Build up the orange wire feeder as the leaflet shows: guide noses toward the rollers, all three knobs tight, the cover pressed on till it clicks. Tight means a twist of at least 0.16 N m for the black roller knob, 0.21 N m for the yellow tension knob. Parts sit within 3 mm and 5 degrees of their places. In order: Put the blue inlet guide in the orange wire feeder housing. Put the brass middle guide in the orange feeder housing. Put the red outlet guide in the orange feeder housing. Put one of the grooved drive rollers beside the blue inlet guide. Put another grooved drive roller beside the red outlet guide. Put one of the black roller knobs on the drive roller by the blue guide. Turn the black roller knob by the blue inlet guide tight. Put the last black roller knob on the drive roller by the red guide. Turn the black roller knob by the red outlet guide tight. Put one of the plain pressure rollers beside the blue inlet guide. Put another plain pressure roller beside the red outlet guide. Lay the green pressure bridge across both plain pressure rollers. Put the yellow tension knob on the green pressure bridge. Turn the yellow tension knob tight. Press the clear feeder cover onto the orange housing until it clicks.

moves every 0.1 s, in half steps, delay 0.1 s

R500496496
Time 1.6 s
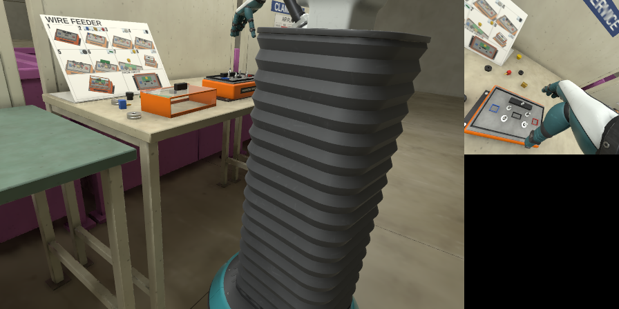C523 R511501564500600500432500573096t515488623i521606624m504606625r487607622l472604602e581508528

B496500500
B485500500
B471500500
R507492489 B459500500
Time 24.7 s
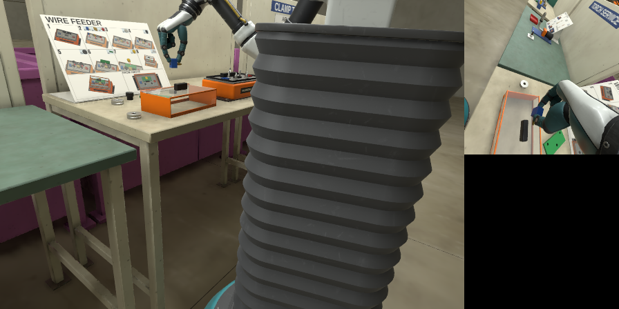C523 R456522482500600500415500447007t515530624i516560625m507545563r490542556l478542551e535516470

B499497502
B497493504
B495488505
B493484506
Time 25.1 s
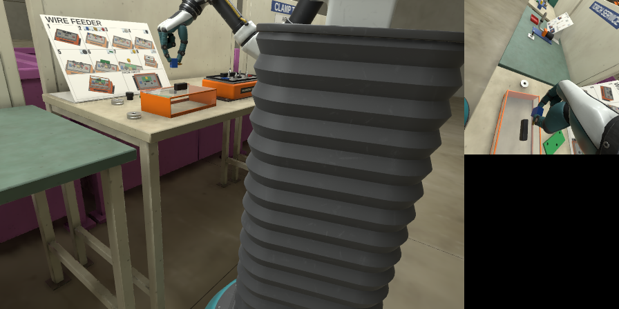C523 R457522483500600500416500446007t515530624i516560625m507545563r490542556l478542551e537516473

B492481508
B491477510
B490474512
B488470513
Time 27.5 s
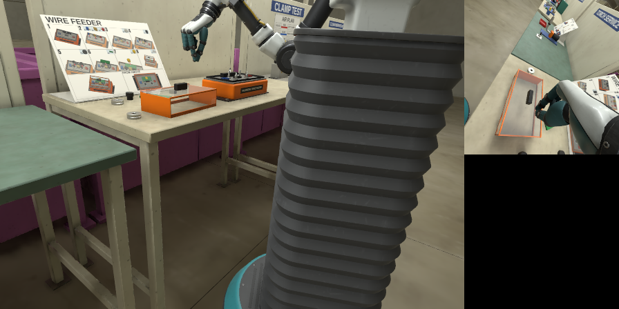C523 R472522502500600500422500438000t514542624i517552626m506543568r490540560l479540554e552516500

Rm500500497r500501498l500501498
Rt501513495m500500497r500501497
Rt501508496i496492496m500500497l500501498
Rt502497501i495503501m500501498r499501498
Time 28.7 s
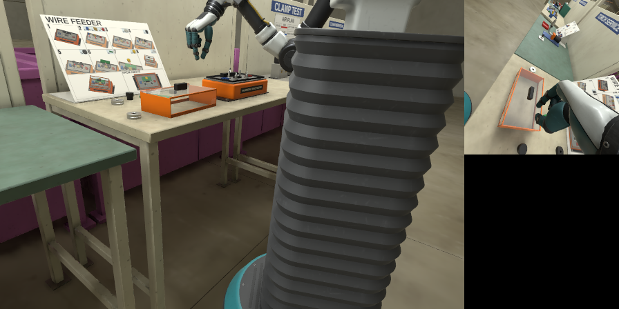C523 R476519508500600501426500432018t513524624i518570628m506544572r490541561l479539556e557514513

R551470563500478500500t501493500i498507499m500500502l500500502
R551468561498480500500t501499500i498501499r500500502
R547468558498480500500r500500502l500501501
R542472552498482500500i499499499
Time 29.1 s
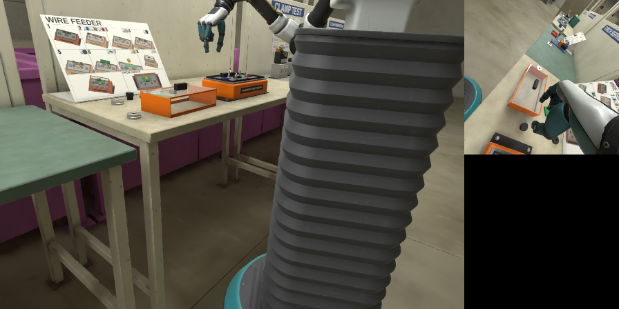C523 R487513522500600500437500422028t514517624i516576626m506544574r490540565l479539558e571498540

R533476539500486500500t501501500l500500501
R522484526500490500500l500500501
R509490511t501501501
Ri500499500
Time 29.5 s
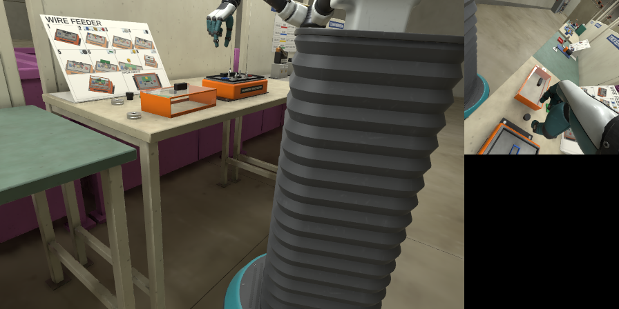C523 R492510528500600500444500417026t515518624i516575626m506544574r490540566l479539560e578486551

Rt500501501
hold
Rt500501500
R500498498
hold
R498500498
hold
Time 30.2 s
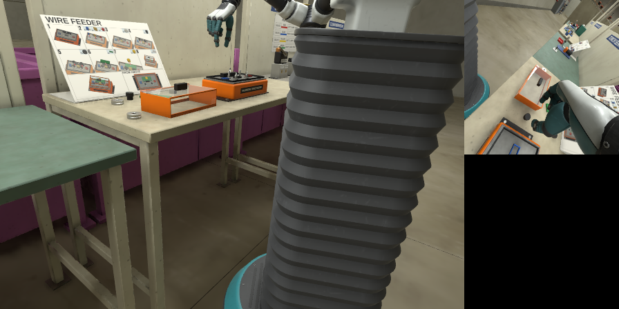C523 R492510528500600500444500417025t515519625i516575626m506544574r490540566l479539560e578486551

hold
hold
B500500499
B500500493
B500500484
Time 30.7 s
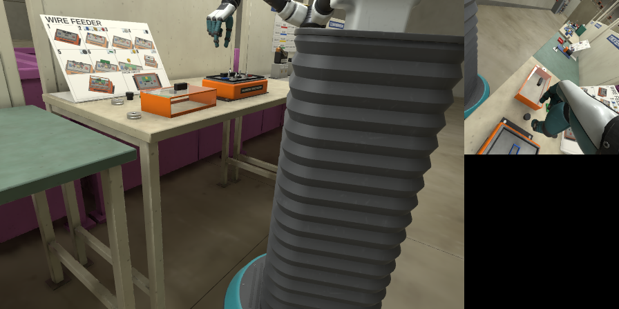C523 R492510529500600500443500418025t515519625i516575626m506544574r490540566l479539560e579486550

B500500474
B500500465
B500500457
B500500449
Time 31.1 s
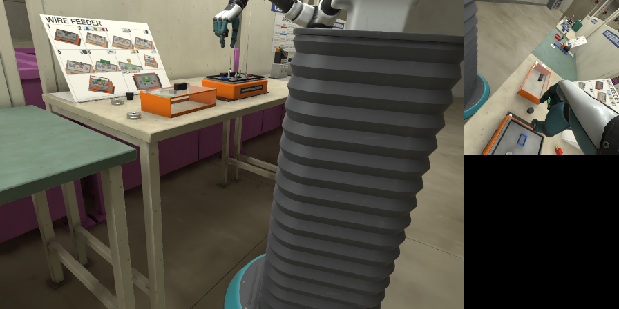C523 R502510537500600500435500424025t515519625i516575626m506544574r490540566l479539560e590486549

B500500441
B500500434
B500500429
B500500425
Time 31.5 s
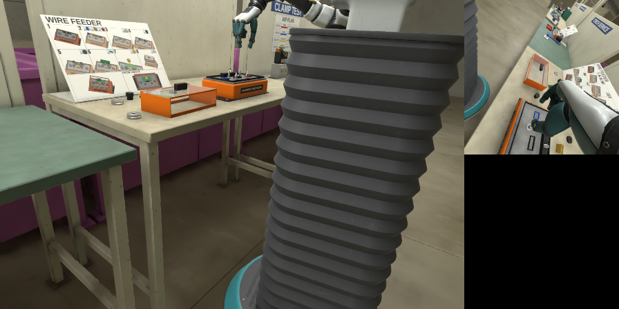C523 R520510548500600500423500436025t515519625i516575626m506544574r490540566l479539560e612486545

B500500422
B500500420
B500500418
B500500418
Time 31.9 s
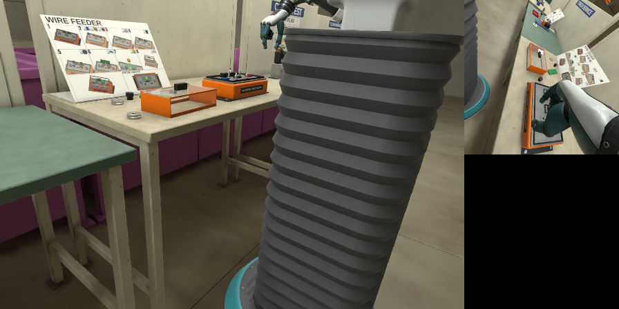C523 R548510558500600500410500456025t515519625i516575626m506544574r490540566l479539560e637486533

R498498498 B500500419
B500500424
B500500426
B500500429
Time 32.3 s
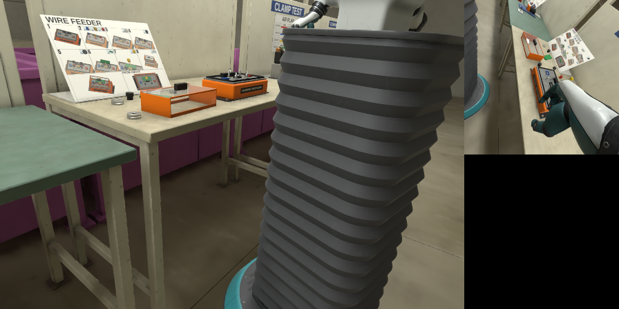C523 R577510561500600500402500478025t515519625i516575626m506544574r490540566l479539560e658486516

B500500437
B500500444
B500500450
B500500459
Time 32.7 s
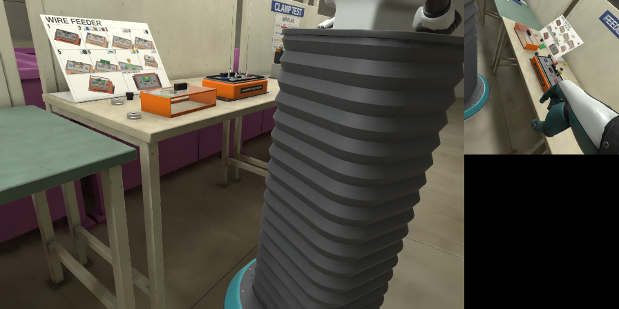C523 R601510558500600500400500497025t515519625i516575626m506544574r490540566l479539560e671486500

B500500467
B500500477
B500500486
hold
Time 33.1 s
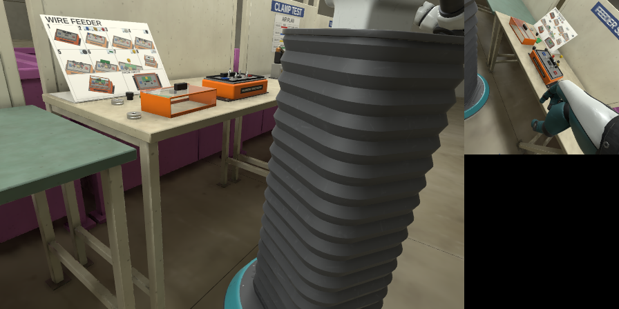C523 R612510555500600500400500506025t515519625i516575626m506544574r490540566l479539560e675486493

hold
hold
hold
hold
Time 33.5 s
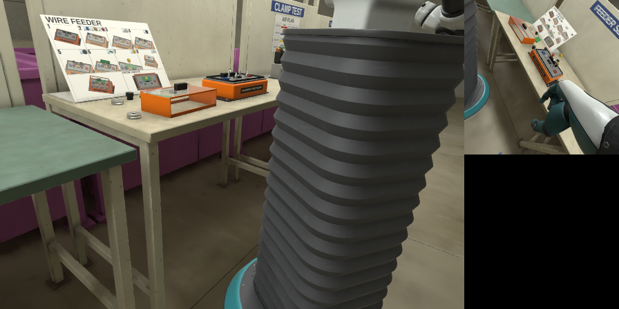C523 R612510556500600500400500506025t515519625i516575626m506544574r490540566l479539560e675486492

R495508508500506504500t500496500i499504500
R492526517499512508500
R493554532499520512500
R494578544499528516500
